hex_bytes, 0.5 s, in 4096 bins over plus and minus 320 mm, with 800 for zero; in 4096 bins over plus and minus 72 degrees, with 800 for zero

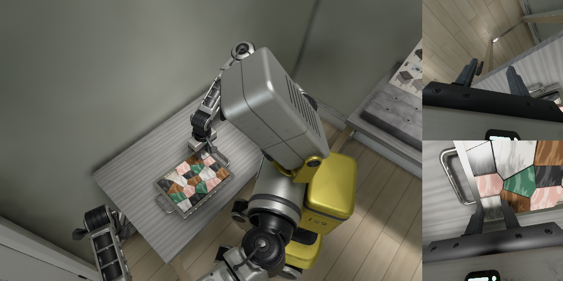R -32 923 590, 0 100 0, -72 0 -69, 35. L -285 884 227, 1 100 0, 3 0 100, 59. Base. Camera 1766, 0 82 58, 100 0 0

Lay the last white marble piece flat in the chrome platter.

7F97FC813800800800C4C800800800800800800774800800800
